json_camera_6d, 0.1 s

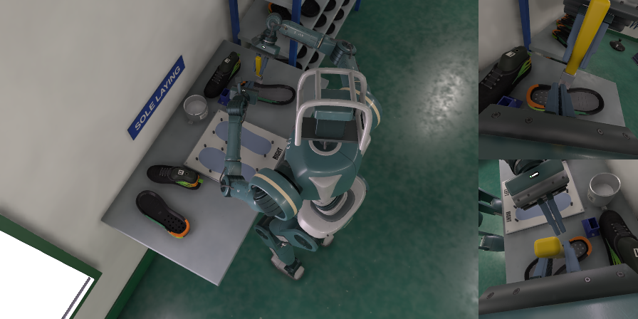R 80 -374 1864, -28 82 51, -85 -45 27, 21. L 48 -320 1881, 29 -59 76, 95 25 -17, 2. Base. Camera 1715, -6 -43 -90
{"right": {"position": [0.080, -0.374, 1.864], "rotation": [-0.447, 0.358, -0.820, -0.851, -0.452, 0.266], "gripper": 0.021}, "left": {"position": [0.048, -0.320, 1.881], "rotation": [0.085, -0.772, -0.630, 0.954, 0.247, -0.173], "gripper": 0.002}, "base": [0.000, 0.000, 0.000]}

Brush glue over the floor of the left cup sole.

{"right": {"position": [0.080, -0.374, 1.865], "rotation": [-0.447, 0.358, -0.820, -0.851, -0.452, 0.266], "gripper": 0.000}, "left": {"position": [0.048, -0.319, 1.882], "rotation": [0.085, -0.772, -0.630, 0.954, 0.247, -0.173], "gripper": 0.006}, "base": [0.000, 0.000, 0.000]}
